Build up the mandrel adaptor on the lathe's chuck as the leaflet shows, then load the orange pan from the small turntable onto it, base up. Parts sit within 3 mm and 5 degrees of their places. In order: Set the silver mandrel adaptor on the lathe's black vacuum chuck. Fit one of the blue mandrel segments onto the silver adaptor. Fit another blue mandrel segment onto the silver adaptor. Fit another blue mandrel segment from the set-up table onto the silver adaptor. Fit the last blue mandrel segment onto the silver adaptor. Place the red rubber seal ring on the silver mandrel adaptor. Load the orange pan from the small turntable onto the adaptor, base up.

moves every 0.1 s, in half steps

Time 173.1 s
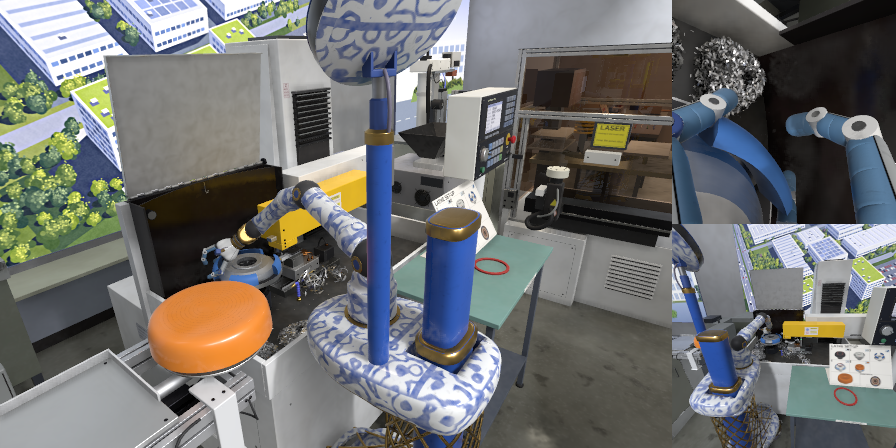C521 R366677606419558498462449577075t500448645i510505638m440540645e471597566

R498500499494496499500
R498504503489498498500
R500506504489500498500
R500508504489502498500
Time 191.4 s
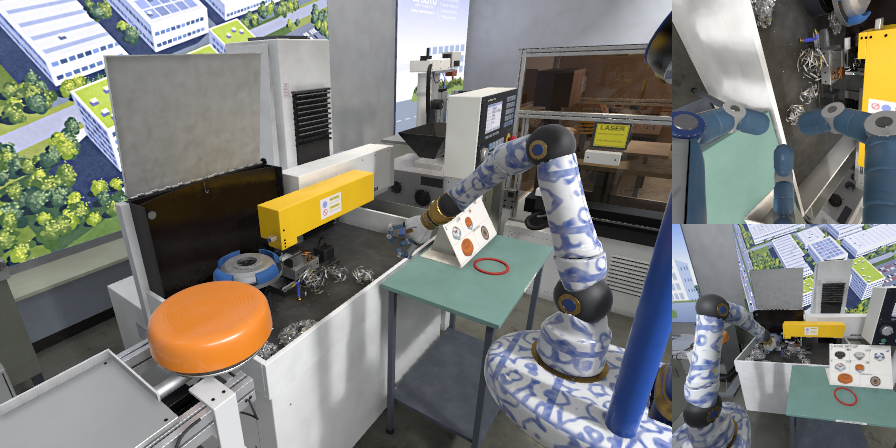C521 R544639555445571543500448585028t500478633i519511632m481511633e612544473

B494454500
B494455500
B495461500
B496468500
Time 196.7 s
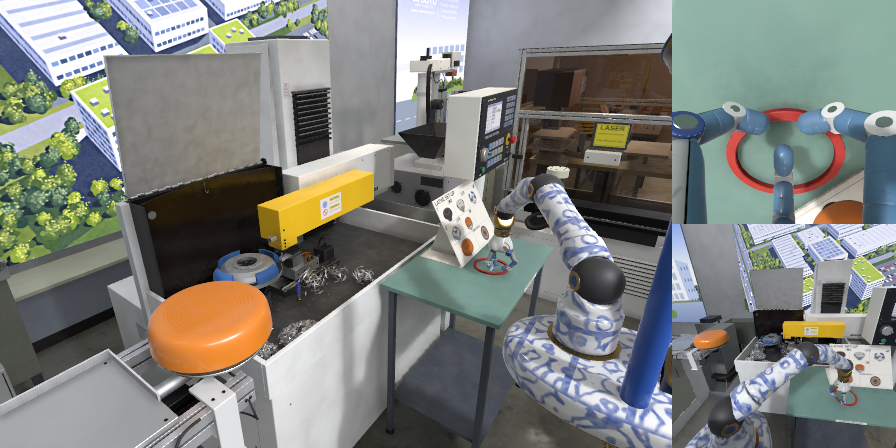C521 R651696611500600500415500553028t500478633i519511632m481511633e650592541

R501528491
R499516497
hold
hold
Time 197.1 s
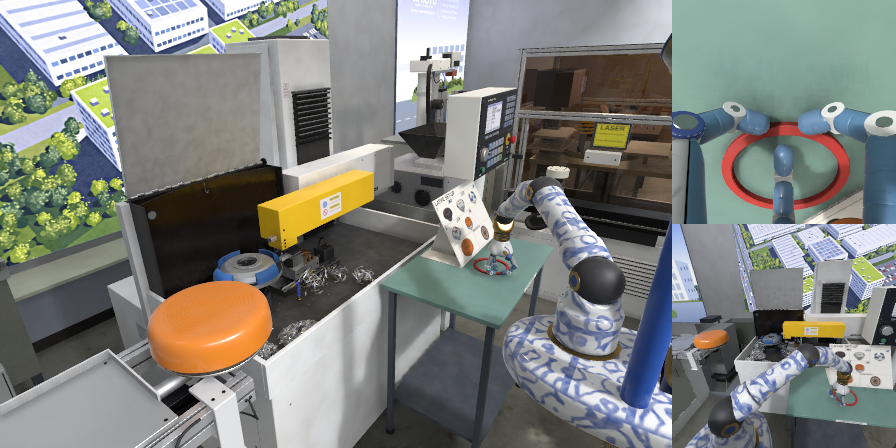C521 R651699611500600499415500553028t500478633i519511632m481511633e650594542

hold
R500500500
R500504500
R500508500
R500508500
R500508500
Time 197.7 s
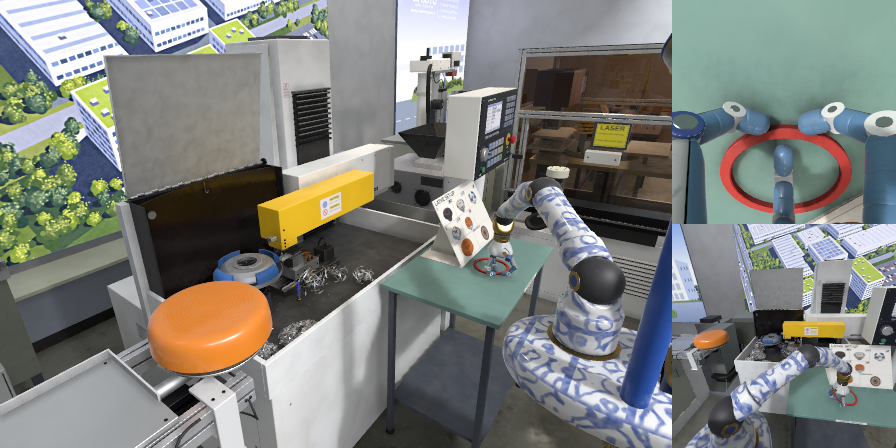C521 R651701611500600499415500553028t500478633i519511632m481511633e650595543

R500508500
R500510500
R500508500
R500500500
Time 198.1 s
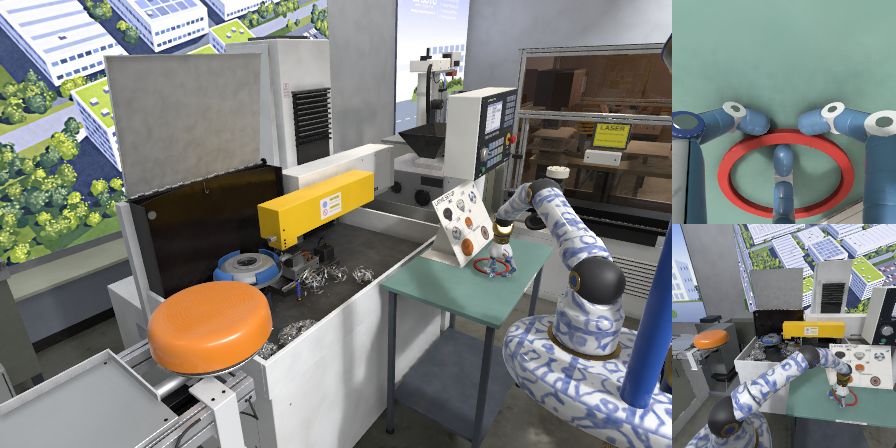C521 R651702611500600499415500553028t500478632i519511632m481511632e650596543

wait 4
Rm500501500
Rt500501500i499500500
Rt500505500i496498500m504498500
hold
Rt500504500i496498500m504498500
R502502501t500504500i496498500m504498500
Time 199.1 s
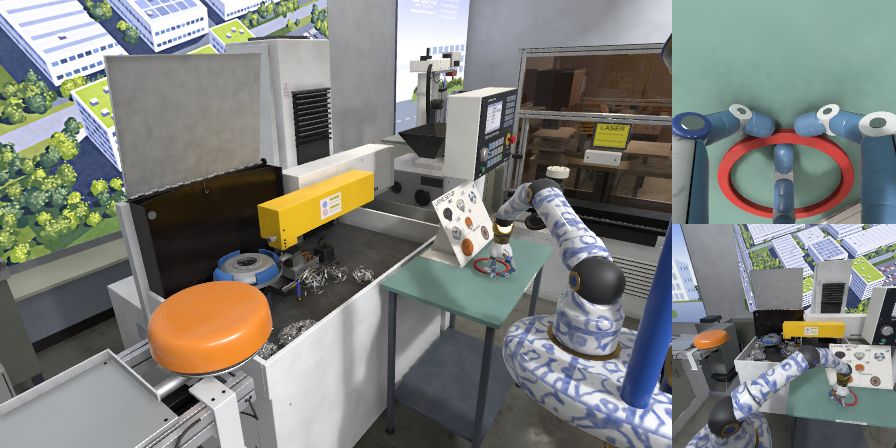C521 R651702611500600499415500553019t500483632i516509632m485509632e650596543

Ri496498500m504498500
Rt500504500i496498500m504498500
Rt500499500i499500500m501499500
Rt500503497i495497496m505497496
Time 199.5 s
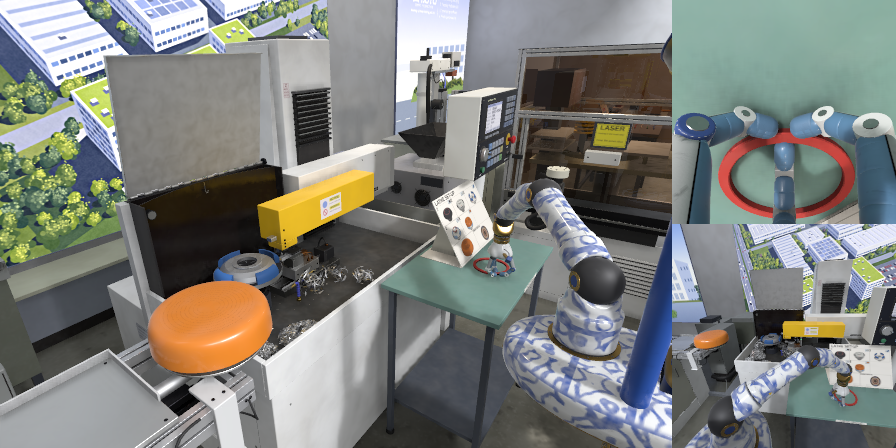C521 R651702611500600499415500553014t500485632i513507632m487508633e650596543

Rt500506495i491495493m509494493
Rt500508495i489494492m511493492
hold
Rt500507496i490497494m511493493
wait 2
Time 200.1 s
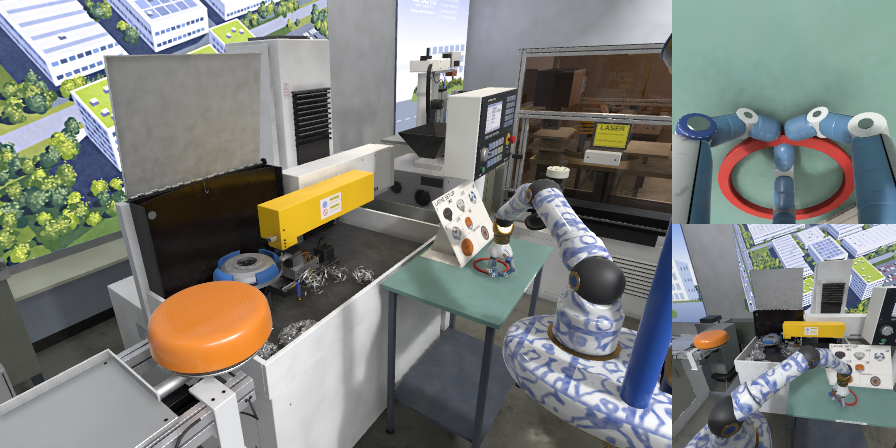C521 R651703611500600499415500553009t500488631i510504631m488507631e650596543

R498496499i491498494
R500492500
R500484500
R500474500
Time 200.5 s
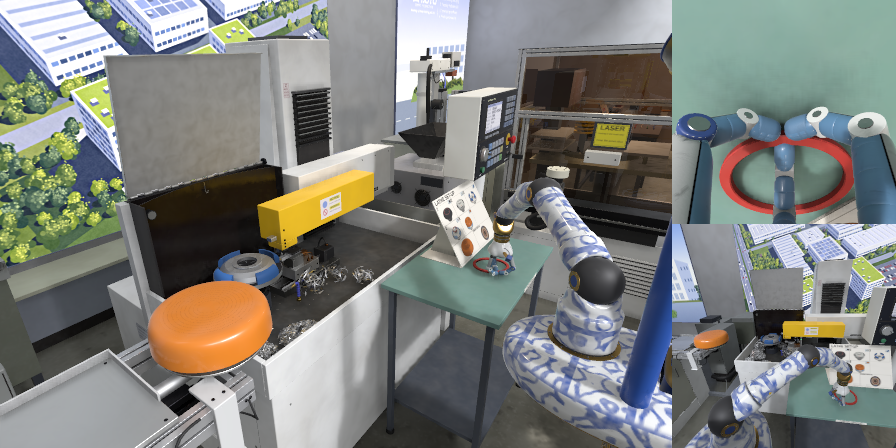C521 R651700611500600499415500553009t500488631i510504631m488508631e650595543

R499458502i490499494m511492492
R501442503
R501426505
R499416506t500505497i491501495m511491491
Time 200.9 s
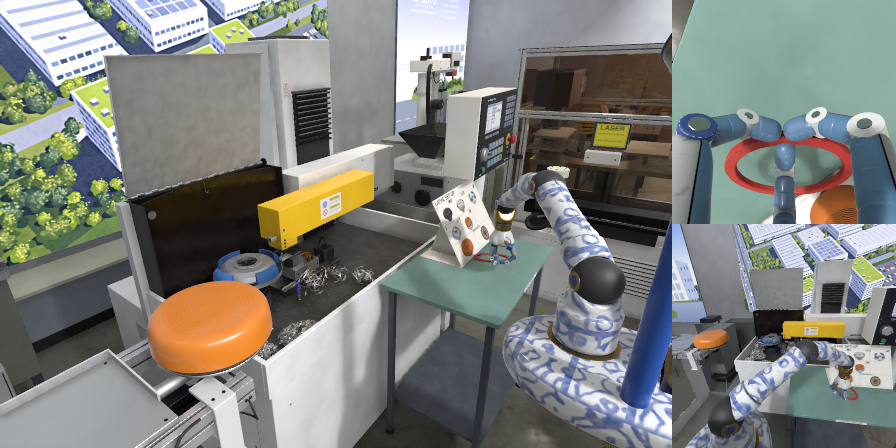C521 R651687612500600500415500553008t500488630i510503630m488508631e650589540

R492412505500498500500
R485414503502496501500
R465422496502492501500
R444436485503486499500
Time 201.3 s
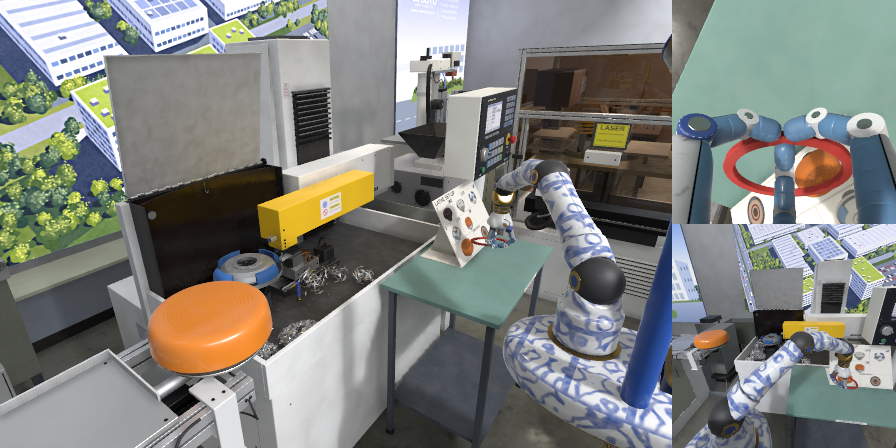C521 R646670611500600501413499549008t500488630i509503630m488508631e648580536

R422450475503480499500
R411456466504478500500i491502495m511490491
R407460457503476502500
R406462451502474501500
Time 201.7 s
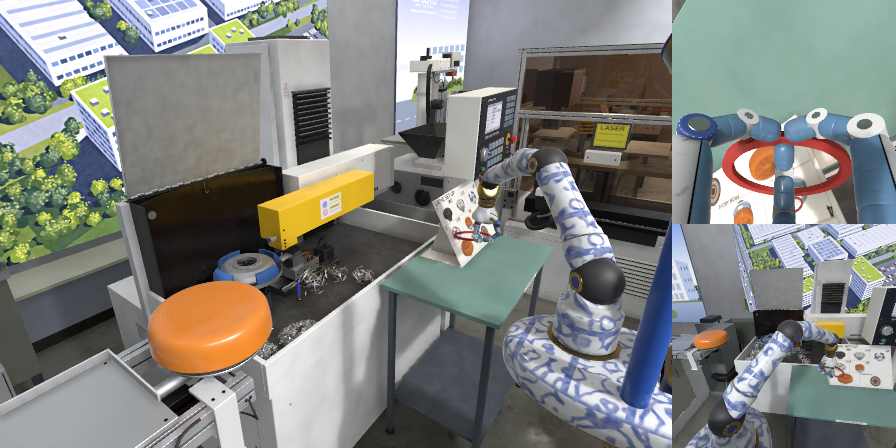C521 R627661603499600504406498534008t500488630i509504630m488507631e641569528

R406462447502474501500
R410462444502474501500
R413460439502474501500
R415458436502474501500
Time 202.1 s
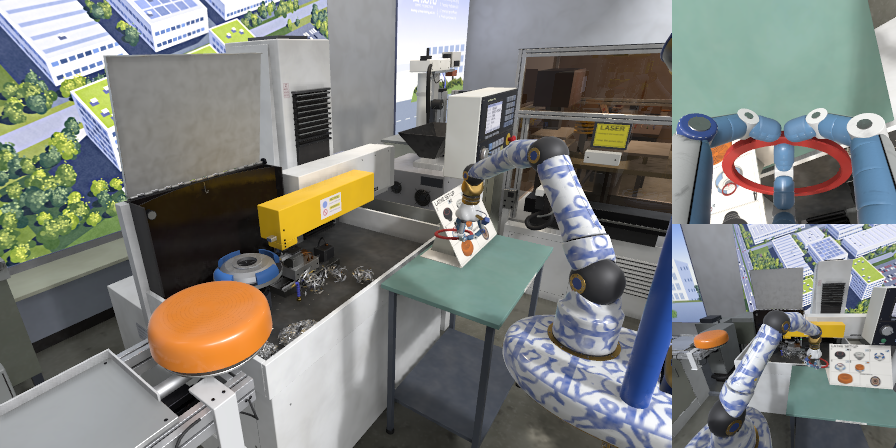C521 R608653591498600506401497515008t500488630i509504630m488507631e635560518

R419460433503474502500
R422460431502474504500
R427458427501472503500i491503496m511490490
R433458425501472503500
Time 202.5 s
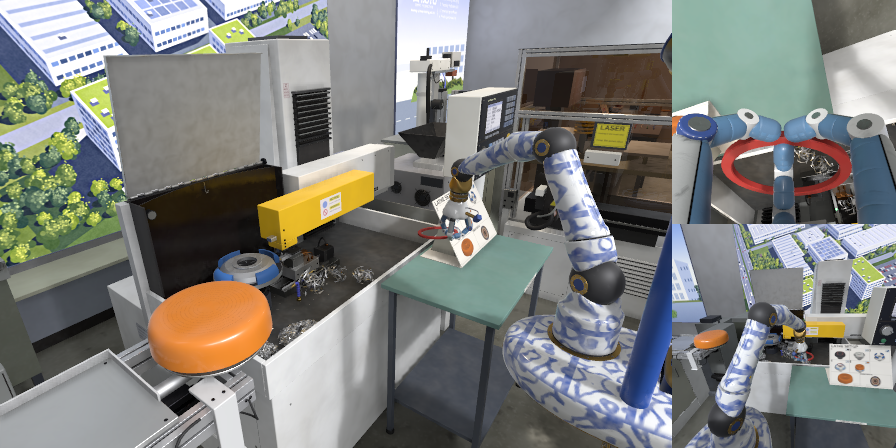C521 R592644576495600508400496495008t500488631i509504630m487507631e632552507

R439462429501476503500
R449468437502480501500
R465478456500484500500
R478486471499490502500
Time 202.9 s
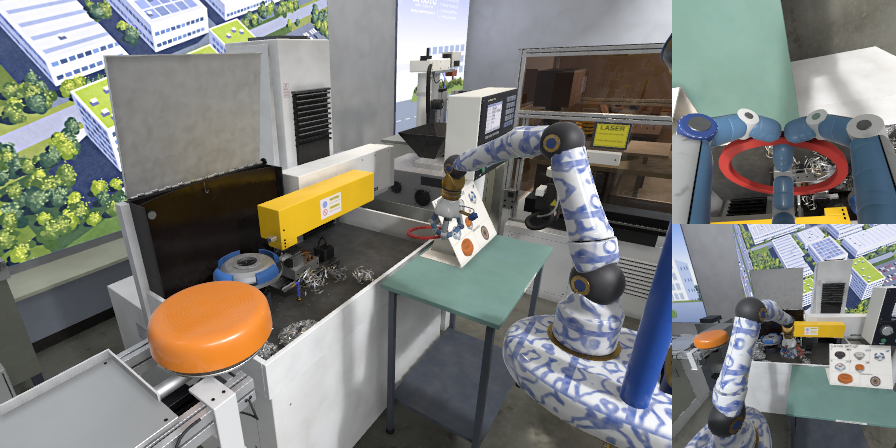C521 R583638564493599508402495481008t500488631i508504630m487507632e632547498

R491492488499496502500
R498496496
Ri493503497
hold
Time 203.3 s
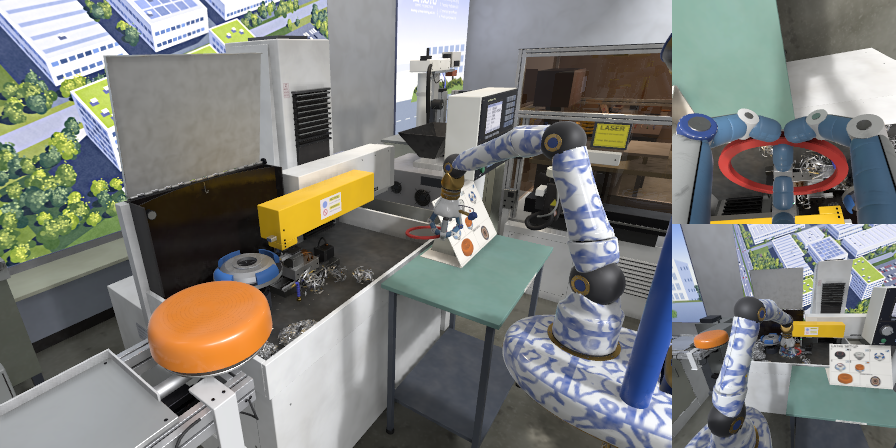C521 R582637563493599508402495480008t500488631i508505630m487507632e632547497

B500501500
B501507500
R500500500 B503518500
Rt499504498m513490489 B505531500
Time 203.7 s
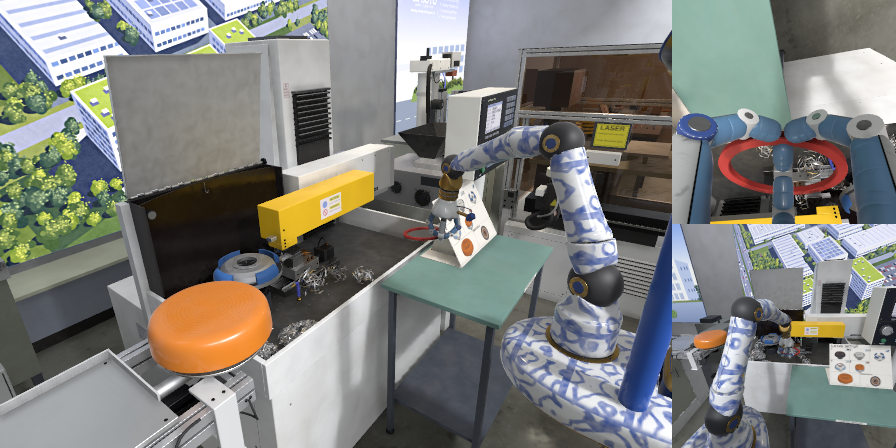C521 R578638560493599508402494480008t500488631i508505630m487507632e629547495

B507542500
B508548500
B508550499
B508548499
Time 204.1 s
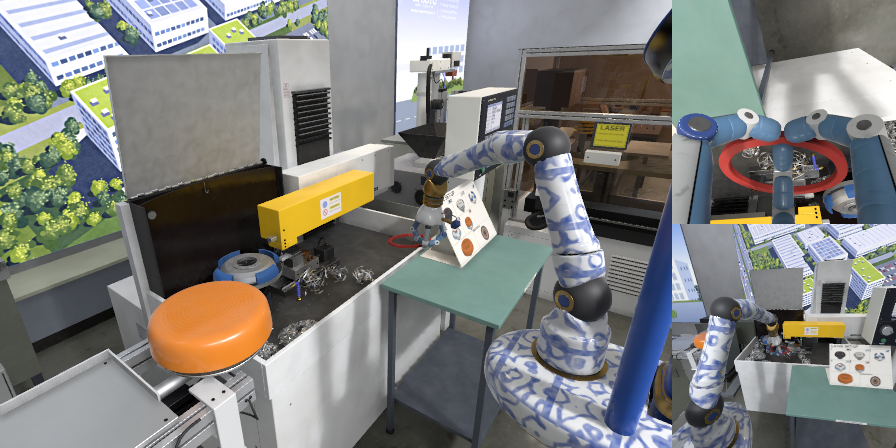C521 R563638546493599508402494480008t500488631i508505630m487507631e615547482

B507543500
B506534500
B504522500
Ri494504498
